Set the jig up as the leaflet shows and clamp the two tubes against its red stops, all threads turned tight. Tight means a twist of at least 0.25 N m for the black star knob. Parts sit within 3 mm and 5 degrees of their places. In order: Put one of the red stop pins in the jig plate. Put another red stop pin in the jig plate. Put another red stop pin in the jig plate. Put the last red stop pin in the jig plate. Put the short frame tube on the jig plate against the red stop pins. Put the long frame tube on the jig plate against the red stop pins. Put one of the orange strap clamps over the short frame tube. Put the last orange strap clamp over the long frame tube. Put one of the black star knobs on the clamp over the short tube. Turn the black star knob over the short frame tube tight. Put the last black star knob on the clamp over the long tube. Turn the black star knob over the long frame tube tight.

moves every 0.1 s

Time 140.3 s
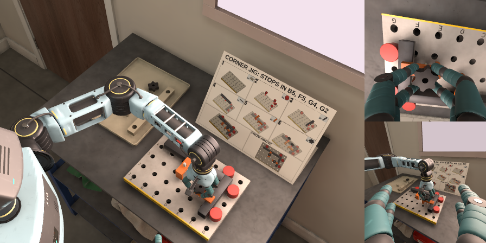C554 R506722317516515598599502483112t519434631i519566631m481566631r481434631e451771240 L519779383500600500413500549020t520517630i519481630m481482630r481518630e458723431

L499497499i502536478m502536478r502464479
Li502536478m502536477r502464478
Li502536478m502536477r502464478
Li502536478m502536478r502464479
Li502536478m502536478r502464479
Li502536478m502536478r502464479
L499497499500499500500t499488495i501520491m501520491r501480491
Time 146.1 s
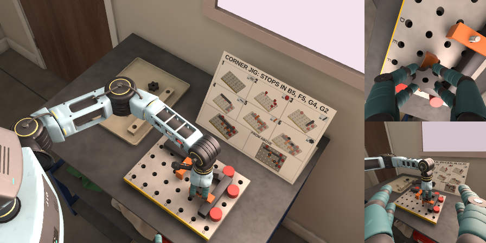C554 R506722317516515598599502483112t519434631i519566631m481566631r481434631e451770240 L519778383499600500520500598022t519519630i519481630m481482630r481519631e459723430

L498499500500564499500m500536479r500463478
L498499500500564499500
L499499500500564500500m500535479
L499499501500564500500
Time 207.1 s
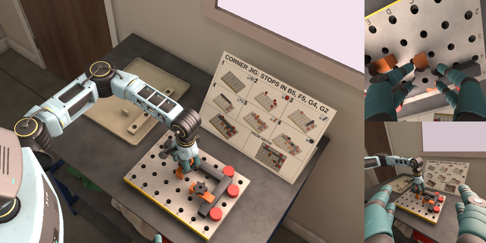C554 R506722317516515598599502483112t519434631i519566631m481566631r481434631e451770240 L507779407499600501449499586038t519527631i519472631m481472631r481528631e443723448

hold
L499499500500501499500t500495500i500506500m500505500r500495500
L499499500500502499500t500495500i500506500m500505500r500495500
L499499500500503500500t500495500i500501500m500505500r500495500
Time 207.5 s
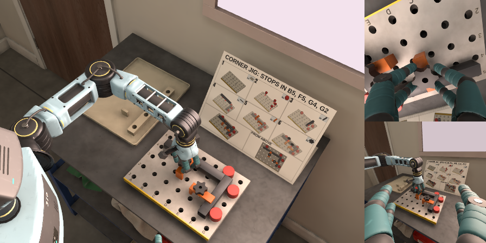C554 R506722317516515598599502483112t519434631i519566631m481566631r481434631e451770240 L507779407500600501450499587027t519521631i519478632m481478631r481522631e442723448

L499500500500506500500t500501500m500505500r500495500
L499500499500518500500t500495499i500510497m500508498r500492498
L499500499500532500500t500485494i500526489m500522491r500479491
L499500500500546500500t500480491i500532485m500529486r500471486
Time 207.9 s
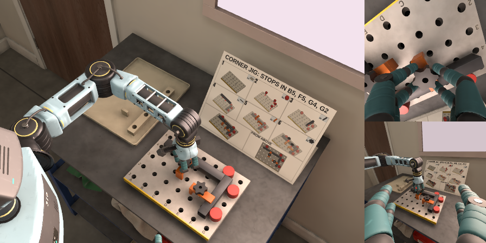C554 R506722317516515598599502483112t519434631i519566631m481566631r481434631e451770240 L507779407500600501462499593024t519520631i519480631m481480631r481520631e442723448

L499499500499556500500t499480491i500531484m500529485r500470485
L499499500499561500500t499479490i500534482m500531483r500468483
L499499500500563500500t499477489i500537479m500535480r500465480e502497499
L499499500500564500500t499476488i500538477m500536478r500464478
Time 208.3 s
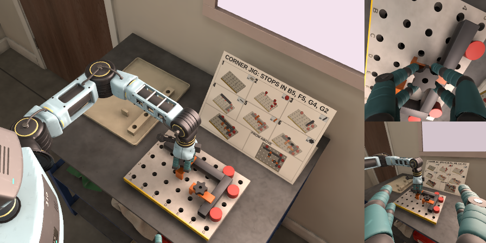C554 R506722317516515598599502483112t519434631i519566631m481566631r481434631e451770240 L507780407500600500539500592020t520517630i519481631m481482630r481518630e442723448

L499499500500564500500
L499498500500564500500
L499498500500564500500
L499499500500564500500
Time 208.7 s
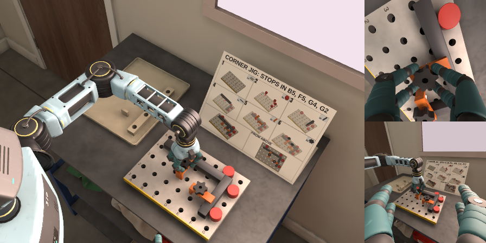C554 R506722317516515598599502483112t519434631i519566631m481566631r481434631e451770240 L507780407499600500593501537019t520517630i519482631m481482630r481518630e442723448

L499499500500564500500
L499498500500564499500
L499498500500564499500e500496501
L499499500500564500500
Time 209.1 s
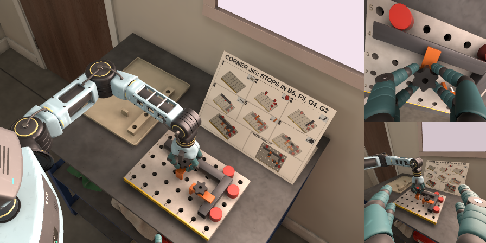C554 R506722317516515598599502483112t519434631i519566631m481566631r481434631e451770240 L507780407500600500591501459019t520517630i519482631m481482630r481518630e442723448

L499499500500564500500
L499498500499564500500
L499498500499564500500
L499499500499563500500
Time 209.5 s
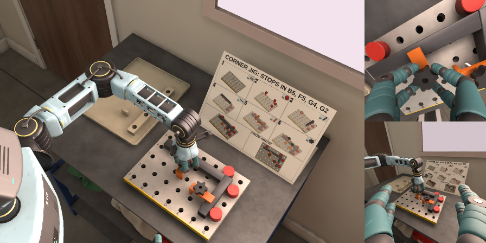C554 R506722317516515598599502483112t519434631i519566631m481566631r481434631e451770240 L507780407499600500544501410019t520517630i519482631m481482630r481518630e442723448

L499499500500563500500
L499499500500564500500
L499499500500564500500
L499498500499564500500e501497500
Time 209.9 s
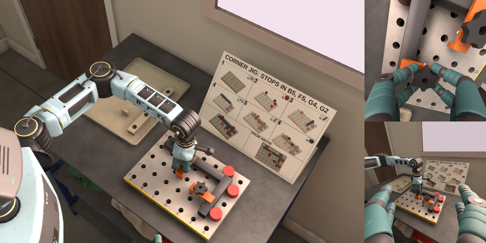C554 R506722317516515598599502483112t519434631i519566631m481566631r481434631e451770240 L507780407500600501458501409019t520517630i519482631m481482630r481518630e442723448

L499498500499564500500
L499499500499564500500t498479491i501535480m501533481r501467481
L499499500500561500500t498483493i501530485m501528486r501472486
L499498499500543500500t498481492i501534482m501531483r501469483
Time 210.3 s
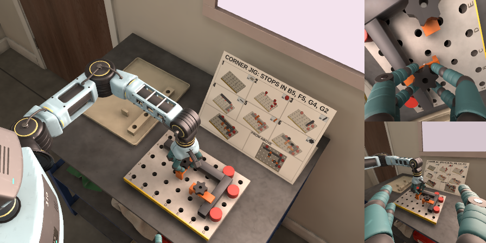C554 R506722317516515598599502483112t519434631i519566631m481566631r481434631e451770240 L507780407500600500410500456020t520517630i519481631m481483630r481518630e442723448

Lt498478490i501537478m501534480r501465480
Lt498477489i501539477m501535479r501463478
Li501539476m501534479r501463477
Li501539476m501534479r501463477
Lt498483493i501531484m501527486r501471485
Lt499494498i500511496m500510496r500489496
L499497499t500501500i500499500m500499500r500501500
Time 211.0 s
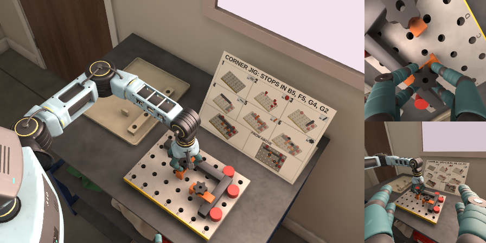C554 R506722318516515598599502483112t519434631i519566631m481566631r481434631e451770240 L507780407500600500402500481021t521517630i519480631m481483630r481519630e442723448

Lt500503500i500497500m500497500r500503500
L499497499t499505500i500496500m500495500r500504500
L499495499500502500500t499511501i500491500m500488500r500509500
L499492499t498512501m500488500r500509500
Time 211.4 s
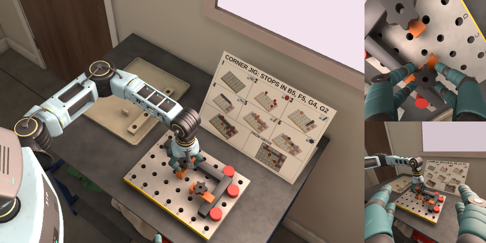C554 R506722317516515598599502483112t519434631i519566631m481566631r481434631e451770240 L507779407500600500402500483032t521523630i519475631m481477631r481524631e442723448

L498484500t498507501i500495500r500506500
L497476504501498500500m500497500r500502500
L490470520502489497500t499499500m500501500
L481468537504480493500
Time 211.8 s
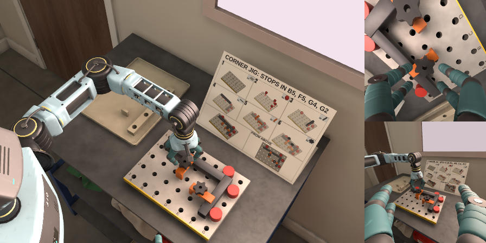C554 R506722317516515598599502483112t519434631i519566631m481566631r481434631e451770240 L505770410502600502403503476043t519530631i519470631m481470631r481530631e440720449

L473471555505474491500
L468475564505471490500
L467480569505470489500
L467484569504471488500
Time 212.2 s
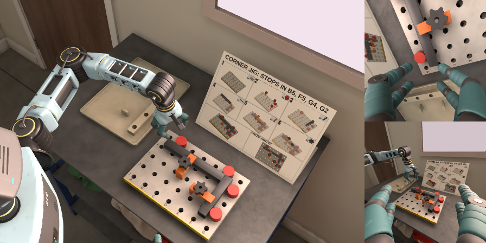C554 R506722317516515598599502483112t519434631i519566631m481566631r481434631e451770240 L495761433514599510418517445043t518530631i519470631m481470631r481530631e421719459

L468487567503472488500
L470491562502474489500
L475497549502479491500
L482502535501485493500
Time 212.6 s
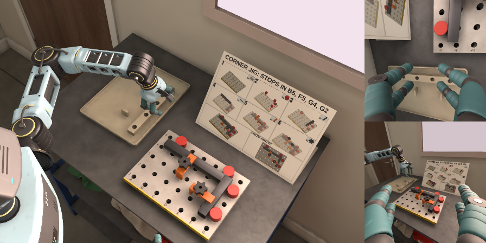C554 R506722318516515598599502483112t519434631i519566631m481566631r481434631e452770240 L486759454523596517441528424043t518530631i519470631m481470631r481530631e401720462

L490503520501491496500
hold
hold
hold
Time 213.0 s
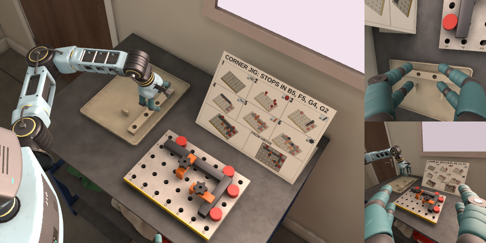C554 R506722317516515598599502483112t519434631i519566631m481566631r481434631e452770240 L484760458525595519446529421043t518530631i519470631m481470631r481530631e397721462

hold
hold
hold
hold
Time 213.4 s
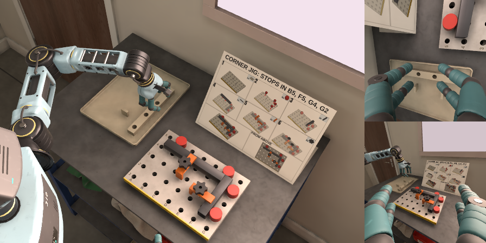C554 R506722317516515598599502483112t519434631i519566631m481566631r481434631e452770240 L484760458524595519446529421043t518530631i519470631m481470631r481530631e397721462

hold
hold
hold
hold
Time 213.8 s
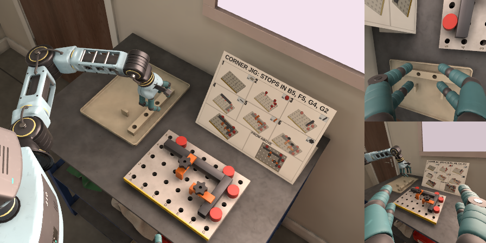C554 R506722317516515598599502483112t519434631i519566631m481566631r481434631e452770240 L484760458524595519446529421043t518530631i519470631m481470631r481530631e397721462

done
